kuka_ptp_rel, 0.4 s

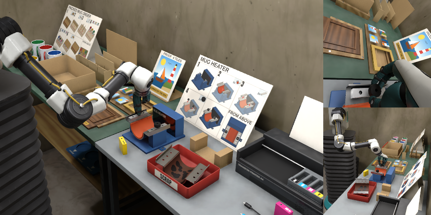R joints 7 43 96 65 -72 -38, 450 -389 110, 0 0 -100, 76 64 -1, 20, tips 14 29 124, 24 64 125, 6 64 124, -9 41 58, -21 41 52. Torso joints 440. Base. Camera -769 -1297 952, 74 48 -48, 54 -84 0

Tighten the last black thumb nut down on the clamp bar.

PTP_REL {A1 -5.51, A2 -9.53, A3 8.51, A4 -36.17, A5 1.42, A6 45.09}
GRIP(5.3)
SET_thumb({thumb_x 1.6, thumb_y 0.5, thumb_z 0.1})
SET_ring({ring_x -0.6, ring_y 2.1, ring_z -1.7})
